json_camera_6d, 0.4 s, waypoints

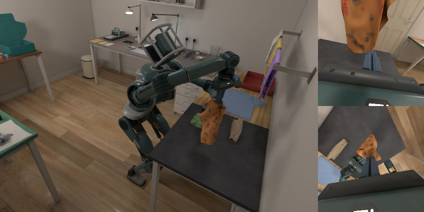R 292 -26 905, -5 82 56, -83 28 -49, 3. L 273 92 1083, -52 59 -62, -85 -34 40, 2. Base. Camera 1592, 6 -82 -57
{"right": {"position": [0.292, -0.026, 0.905], "rotation": [0.562, 0.491, -0.665, -0.825, 0.282, -0.489], "gripper": 0.003}, "left": {"position": [0.273, 0.092, 1.083], "rotation": [-0.025, -0.734, -0.678, -0.854, -0.338, 0.397], "gripper": 0.002}, "base": [0.000, 0.000, 0.000]}

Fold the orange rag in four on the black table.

{"right": {"position": [0.287, -0.022, 0.902], "rotation": [0.529, 0.513, -0.676, -0.847, 0.269, -0.458], "gripper": 0.005}, "left": {"position": [0.274, 0.087, 1.085], "rotation": [-0.050, -0.706, -0.706, -0.854, -0.337, 0.397], "gripper": 0.000}, "base": [0.000, 0.000, 0.000]}
